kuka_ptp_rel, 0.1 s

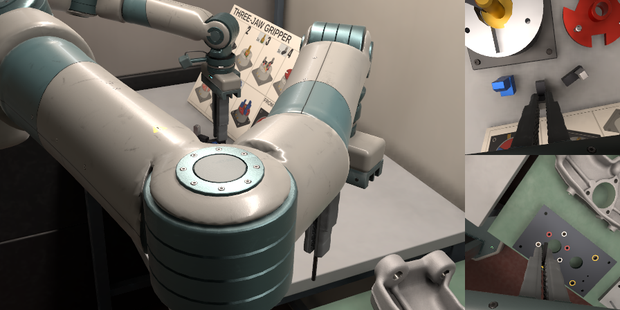R joints 105 96 -103 133 -90 93 -160, 350 -492 238, 0 0 -100, 29 -96 0, 4. L joints 71 28 -88 82 74 -81 43, 662 157 42, 0 0 -100, 21 98 0, 11. Torso joints 837. Base. Camera -148 -961 735, 53 70 -48, 80 -60 1

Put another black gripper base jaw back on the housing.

R: GRIP(0.0)
L: PTP_REL {A1 0.74, A2 1.06, A3 0.51, A4 3.63, A5 0.42, A6 -1.54, A7 2.30}
L: GRIP(0.2)
